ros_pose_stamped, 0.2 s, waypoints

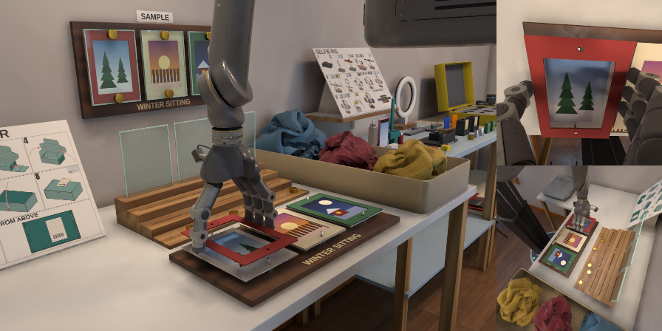R 449 18 70, 2 -3 -100, -27 -96 2, 136, tips 0 -82 176, 30 78 178, 0 77 178, -30 77 178. Camera 16 666 401, 50 -83 -25, -86 -51 -3
pose: {position: {x: 0.4486, y: 0.0179, z: 0.0704}, orientation: {x: 0.990, y: -0.138, z: 0.010, w: 0.011}}
gripper: {position: 0.1356}
thumb: {thumb_x: 0.0000, thumb_y: -0.0815, thumb_z: 0.1760}
index: {index_x: 0.0303, index_y: 0.0776, index_z: 0.1783}
middle: {middle_x: 0.0000, middle_y: 0.0774, middle_z: 0.1779}
ring: {ring_x: -0.0303, ring_y: 0.0773, ring_z: 0.1779}

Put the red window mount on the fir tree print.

pose: {position: {x: 0.4474, y: 0.0221, z: 0.0686}, orientation: {x: 0.990, y: -0.137, z: 0.007, w: 0.011}}
gripper: {position: 0.1217}
thumb: {thumb_x: 0.0000, thumb_y: -0.0735, thumb_z: 0.1781}
index: {index_x: 0.0303, index_y: 0.0736, index_z: 0.1791}
middle: {middle_x: 0.0000, middle_y: 0.0731, middle_z: 0.1791}
ring: {ring_x: -0.0303, ring_y: 0.0730, ring_z: 0.1791}
